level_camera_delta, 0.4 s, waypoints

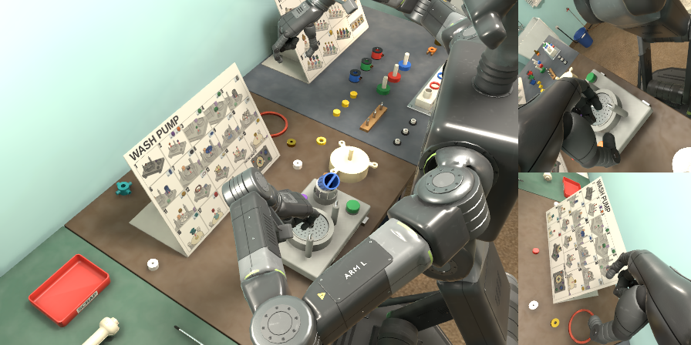R 93 787 1143, -1 100 -1, -94 -1 -34, 41, tips 15 8 117, 15 85 119, 6 44 74, -10 40 66, -21 39 59. L 80 950 719, 1 100 1, -84 1 -54, 23, tips 17 -20 106, 17 -73 108, 6 -43 74, -10 -41 66, -22 -39 59. Base. Camera 1927, 0 72 69, 100 -1 0

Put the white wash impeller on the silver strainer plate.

R500500500t499500500i500500500m500500500r500499500l500500499 L457560408500514502499t500500500m500500499r500500500l500500500 B500500500
